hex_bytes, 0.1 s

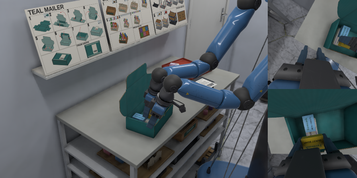R 82 745 1124, -17 98 11, 49 -1 87, 69. L 81 685 944, -33 94 12, 34 0 94, 34. Base. Camera 840, 0 48 88, 100 0 0

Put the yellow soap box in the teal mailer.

7EB7FB8A08008008005F1800800800800800800A46800800800
